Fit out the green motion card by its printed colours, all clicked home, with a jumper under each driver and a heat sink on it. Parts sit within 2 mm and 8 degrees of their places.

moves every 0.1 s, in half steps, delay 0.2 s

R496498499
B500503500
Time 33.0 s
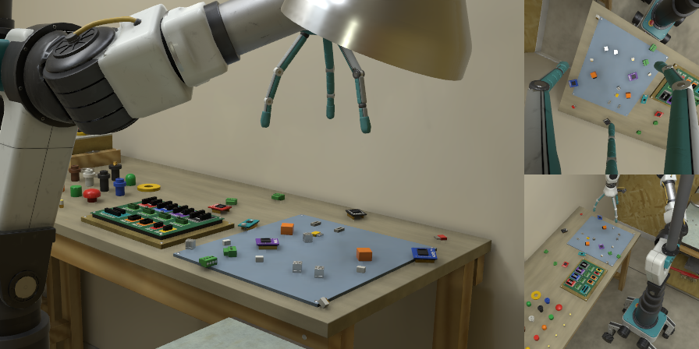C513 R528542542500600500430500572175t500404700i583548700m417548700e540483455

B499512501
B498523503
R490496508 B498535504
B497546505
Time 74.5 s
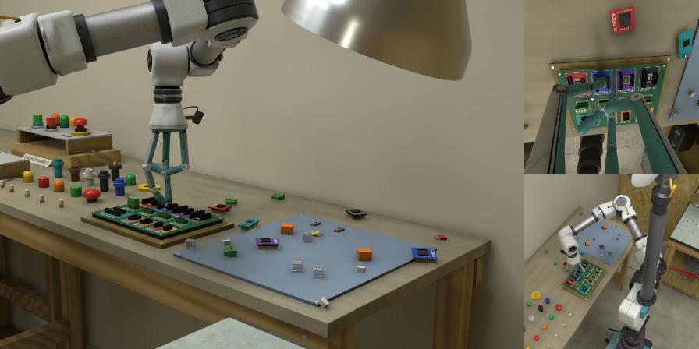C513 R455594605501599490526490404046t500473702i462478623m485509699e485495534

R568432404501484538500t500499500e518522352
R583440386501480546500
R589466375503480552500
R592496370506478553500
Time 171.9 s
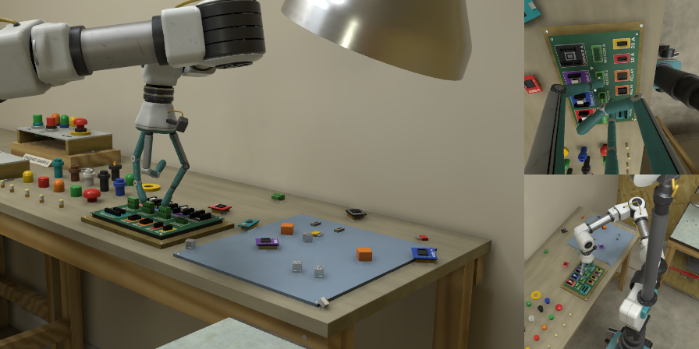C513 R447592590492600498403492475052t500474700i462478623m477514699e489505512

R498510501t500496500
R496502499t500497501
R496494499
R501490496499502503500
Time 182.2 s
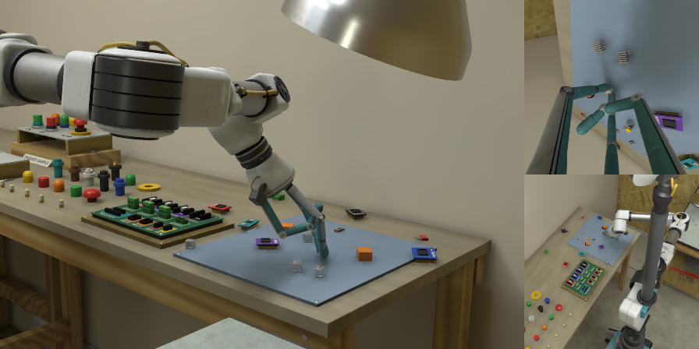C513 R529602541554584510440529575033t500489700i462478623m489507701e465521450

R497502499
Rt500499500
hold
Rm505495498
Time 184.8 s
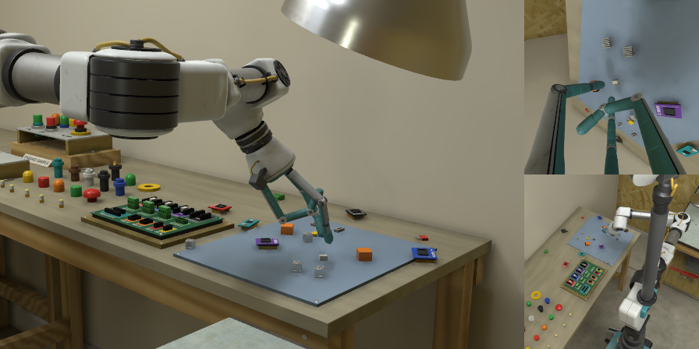C513 R529594541554584510440529575046t500478699i462478623m481511700e464521449

hold
R497496499503502501500
R497496499508506504500
R501496496520516510500
R503498490536528517500
R505498485550540527500
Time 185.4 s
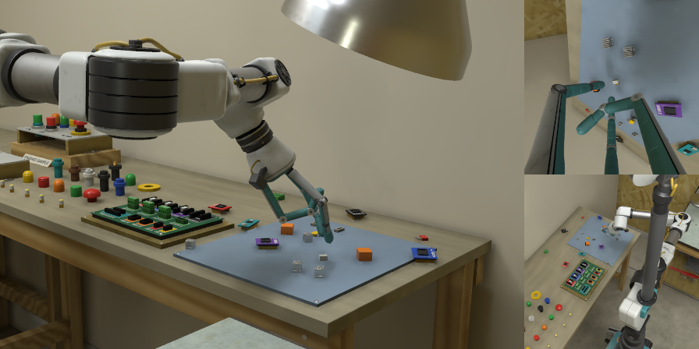C513 R529594541553584511442526577046t500478699i462478623m481511700e463521448

R507500483559548536500
R507500483562554544500
R509500482560556549500
R510500481557556552500
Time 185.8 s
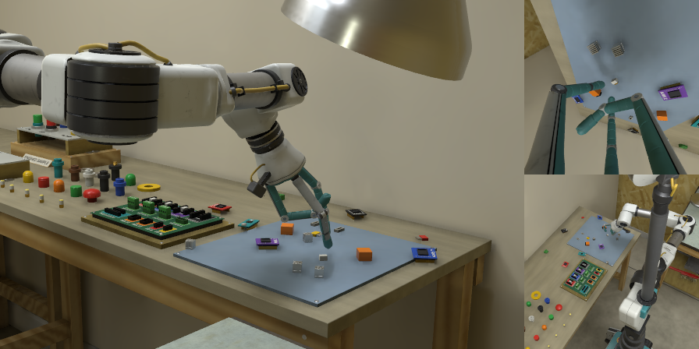C513 R529595539542587526462491592046t500478699i462478623m481511700e456522441

R510500481554556555500
R510502480549556561500
R509502482546554564500
R509502484541554568500
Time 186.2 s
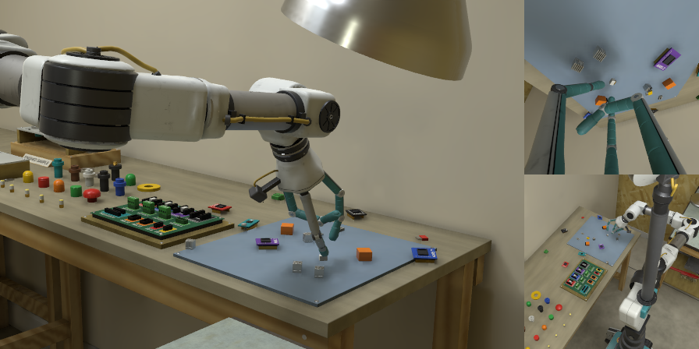C513 R530596537526586544504453588046t500478699i462478623m481511700e453523438

R507502485537552570500
R508502487533548569500
R508502487528542567500
R507500489522534556500
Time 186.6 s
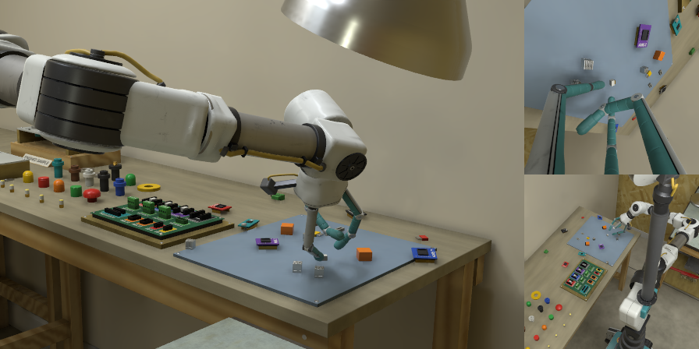C513 R531596535508580560553446565046t500478699i462478623m481511700e454523439

R504498492515526543500
R499498496508516529500
R497498497503508516500
hold
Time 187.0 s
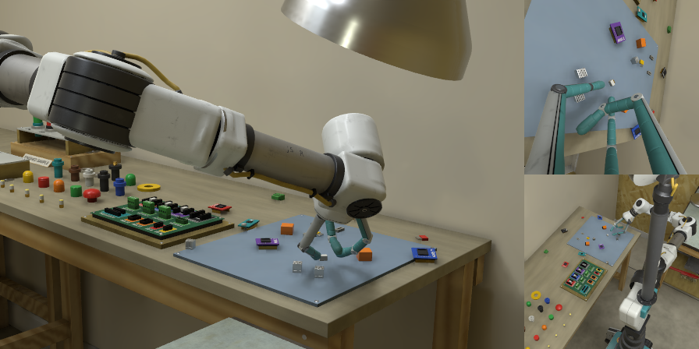C513 R532597534495572569580461545046t500478699i462478623m481511700e457523442

hold
hold
hold
hold
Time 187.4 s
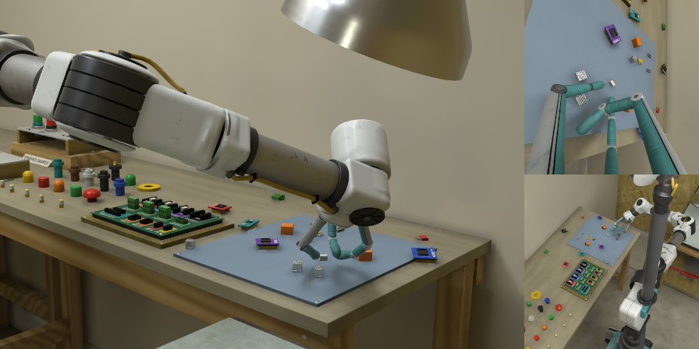C513 R532597533493571570583465543046t500478699i462478623m481511700e458523443

R496494501
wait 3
Rt500504500m504498499
hold
hold
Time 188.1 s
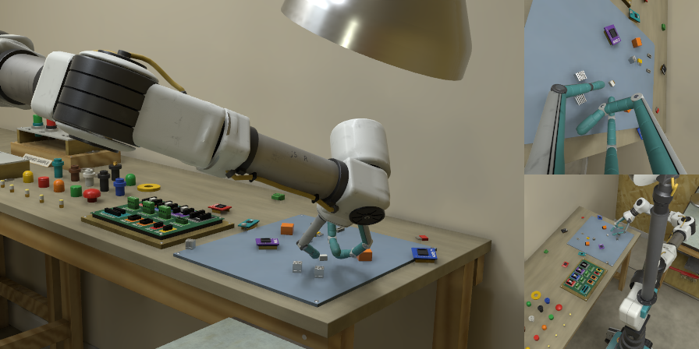C513 R532596534493571570583465543046t500478699i462478623m481511700e458523443

hold
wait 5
R496500506
R495504510500498500500
R493510522500496500500
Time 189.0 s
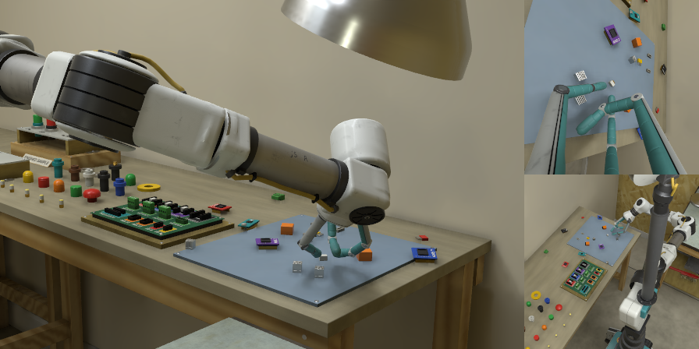C513 R532596534493571570583465543041t500482699i462478623m485509699e458523443

R494512530
R492514532
R494510530
R494506519
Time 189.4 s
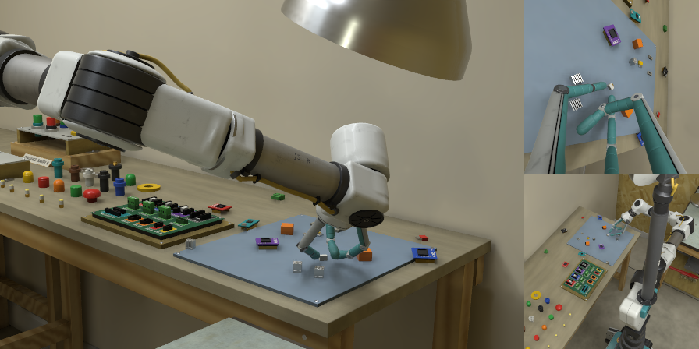C513 R531599538492571570582465545041t500482699i462478623m485509699e460523445

R495502510
hold
hold
hold
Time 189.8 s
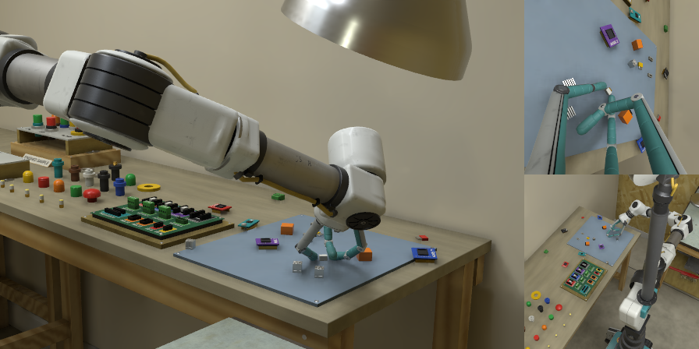C513 R531600541492571570582465545041t500482699i462478623m485509699e461523446

hold
hold
Rt500505500m506497500
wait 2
Rt500502500m503497500
Rt500504500m504495500
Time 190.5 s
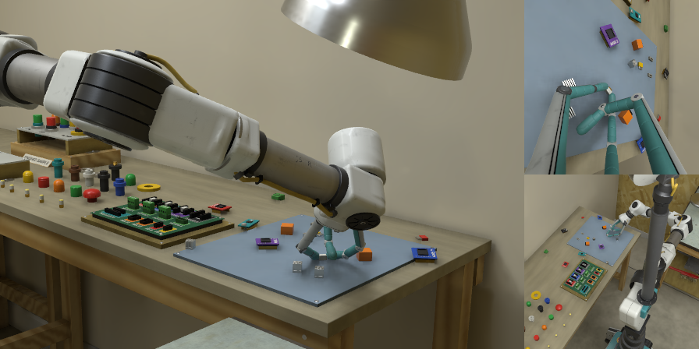C513 R531600541492571570582465545035t500485699i462478623m489508700e461523446

Rt500505500m505494499
Rt500506500m505493499
Rt500506499m506491497
Rt500506497
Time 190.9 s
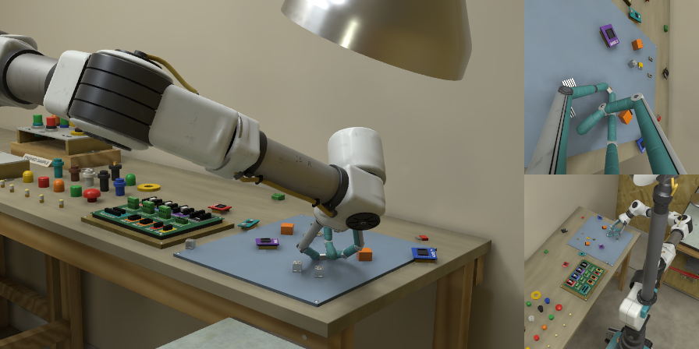C513 R531600541492571570582465545034t500487701i462478623m490507701e461523446

hold
hold
hold
R496494501
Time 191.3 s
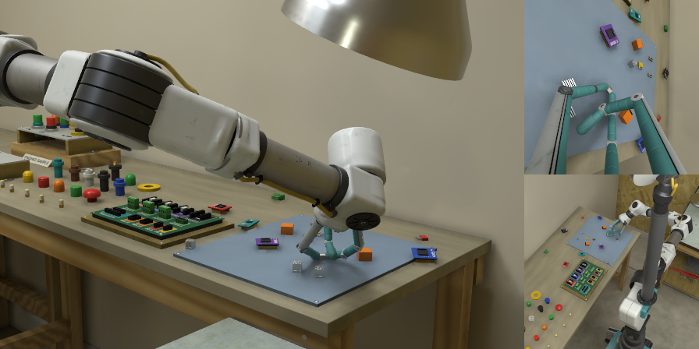C513 R531600541492571570582465545033t500487700i462478623m490507701e461523446

R496490501
R498482501
R498476501
R498472501
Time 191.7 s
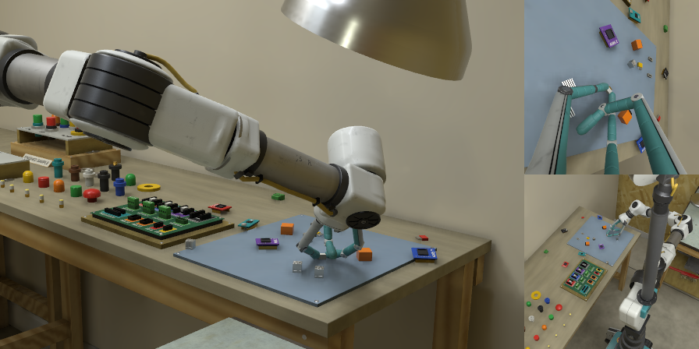C513 R531599541492571570582465545033t500487700i462478623m490507701e461523446

R496474499
R496480499
R496486499
hold
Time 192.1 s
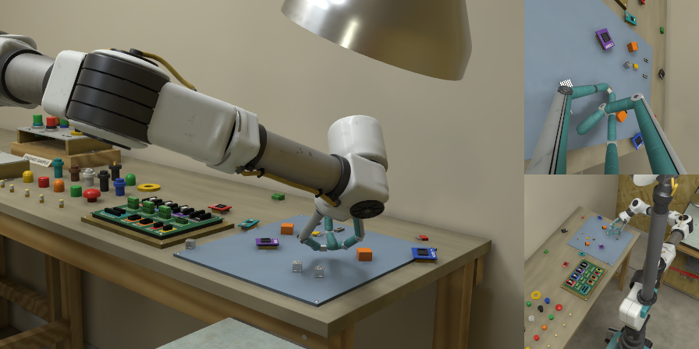C513 R531596541492571570582465545033t500487700i462478623m490507701e460522445

hold
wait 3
R494496502501496497500
R492496507502490493500
R480494516502476480500
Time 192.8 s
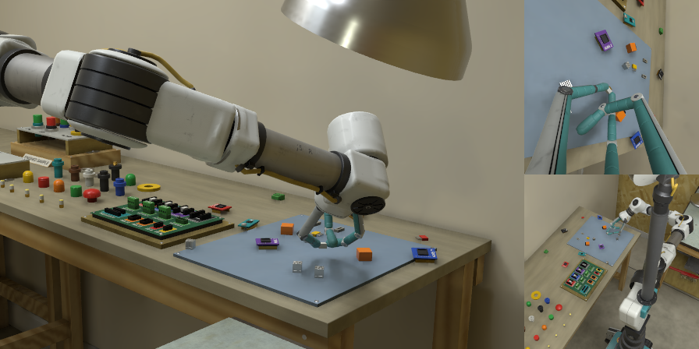C513 R531595541492571570582465545033t500487700i462478623m490507701e460522445

R469492526501458468500
R458490536502440453500
R450488545505426443500
R444488552508418438500
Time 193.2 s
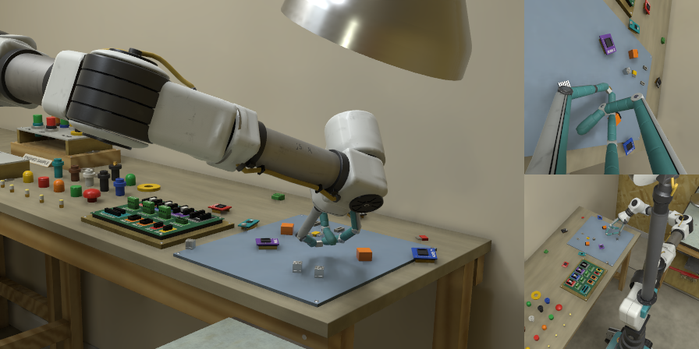C513 R527595544490572569568454558033t500487700i462478623m490507701e461522445

R442488552508414438500
R442490552510412439500
R444490552513412440500
R443490550515412442500
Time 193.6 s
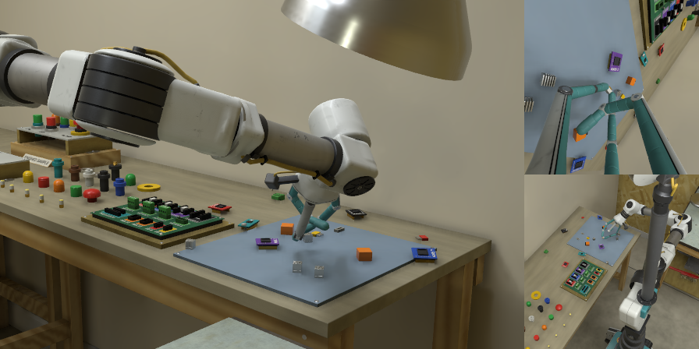C513 R518593553483574565511436576033t500487700i462478623m490507701e463522448

R441488550516412443500
R442488552518410443500
R442490552520410444500
R444490552523410445500
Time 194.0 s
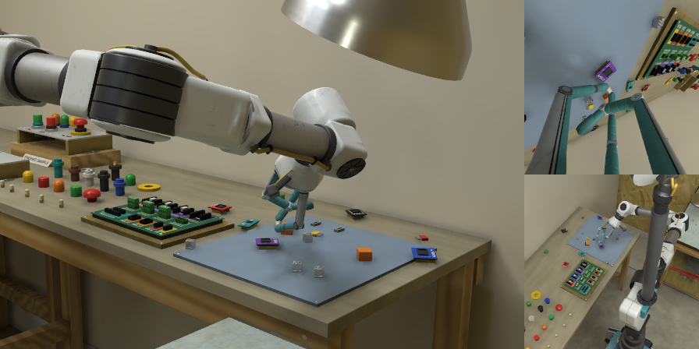C513 R508592562476576560449437559033t500487700i462478623m490507701e467522452

R442488552524410449500
R442490552524410449500
R442490552527408450500
R443490550529408451500e529492539
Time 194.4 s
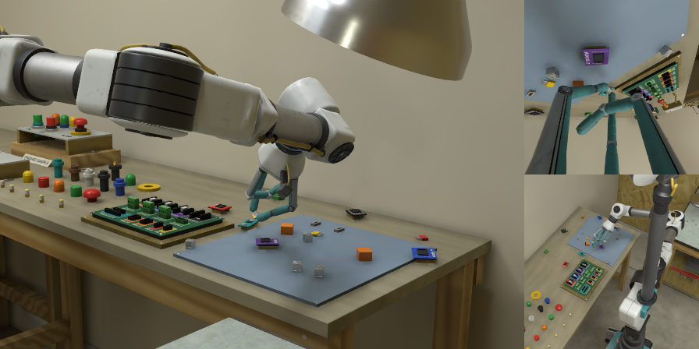C513 R497591571469577555410457510033t500487700i462478623m490507701e471521457

R443490550532408453500e527492541
R442490552533408454500e529490547
R444490552534410458500e527494548
R445492549535412460500
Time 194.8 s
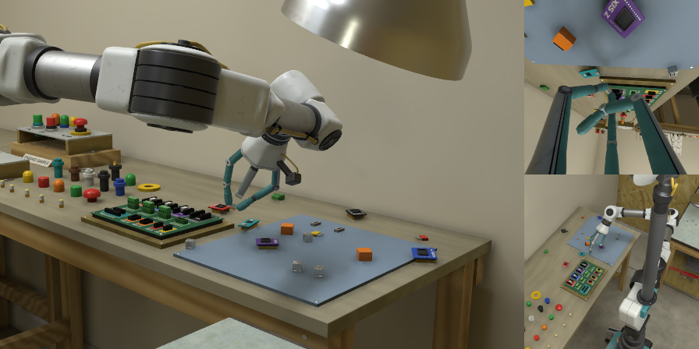C513 R487590580463578550413488453033t500487700i462478623m490507701e476520465

R448494544534420465500
R456502537528432471500
R468512528522448479500
R481528517514468486500
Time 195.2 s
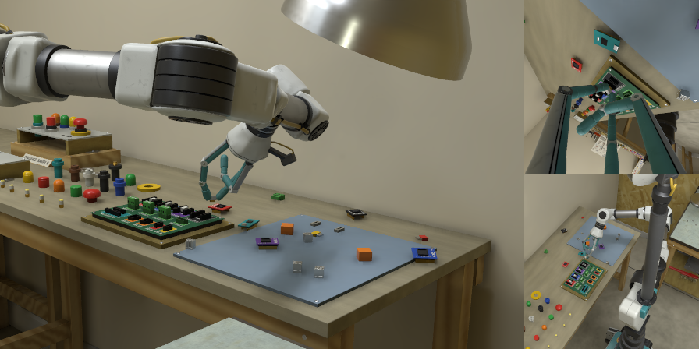C513 R478589588457579544450519416033t500487700i462478623m490507701e481519473

R488538508508484493500
R492534503503494497500
R494524502
hold
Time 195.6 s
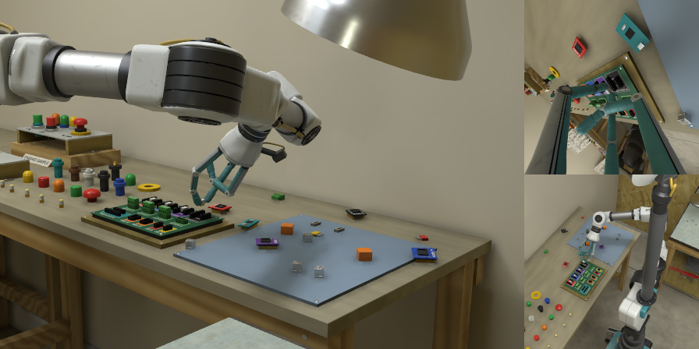C513 R474594591454579542469530410033t500487699i462478623m490507701e482521477

R497502499
hold
hold
hold
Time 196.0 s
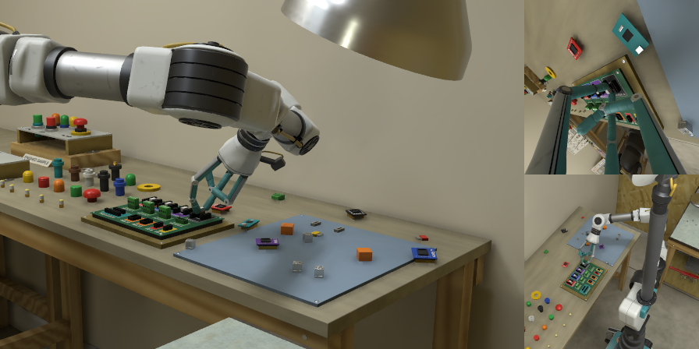C513 R474597591454579542469530410033t500487699i462478623m490507701e482521477

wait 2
R498498501
R500500500
R499502498
R497504499
R497504499
R497504499
